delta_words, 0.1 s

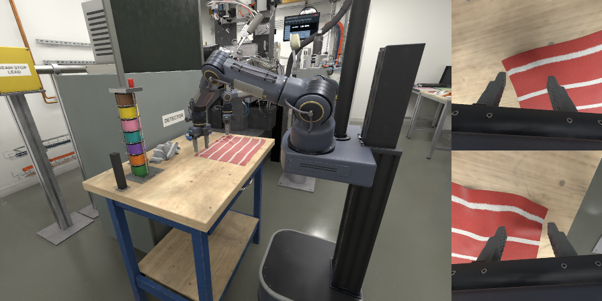R 3 387 1303, 0 100 0, 15 0 99, 60. L -139 387 1015, 0 100 0, 70 0 72, 60. Base. Camera 1247, -1 37 93, 100 3 0

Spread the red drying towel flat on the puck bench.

R right 10 down 1 near 5 ccw 8 close 1 L right 11 down 1 near 6 cw 8 close 1
